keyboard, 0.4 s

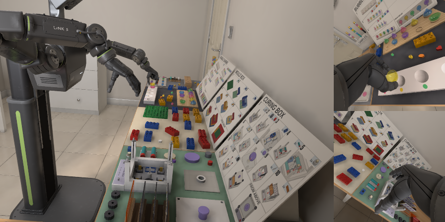R -131 270 849, 0 100 0, 100 0 -2, 81, tips 13 -10 103, 18 89 104, 3 90 105, -11 90 102, -24 88 86. L -60 446 1627, 1 100 0, -94 1 -35, 19, tips 13 -18 104, 13 -60 105, 5 -37 53, -9 -35 48, -18 -34 43. Base. Camera 515, 3 36 93, 100 -8 0

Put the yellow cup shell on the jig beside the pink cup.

L> a1 f1 x15
